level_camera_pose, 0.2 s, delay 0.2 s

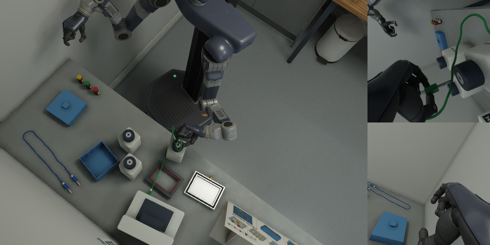R -364 1319 834, -17 86 -49, -61 -48 -63, 36, tips 15 12 112, 15 82 113, 6 43 74, -10 40 66, -21 39 59. L 108 1418 419, -72 37 -58, 63 0 -78, 4, tips 18 -34 106, 18 -59 108, 7 -45 62, -11 -43 55, -22 -42 50. Base. Camera 1652, 9 94 34, 100 -10 0
R409830459483586451439452437036t500500500i500500500m500500500r500500500l500500500 L527854355428537442563500422004t500500500i500500500m500500500r500500500l500500500 B500500500

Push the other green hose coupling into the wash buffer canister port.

L527856355427536442563501422000t500493496i501507497l500500499
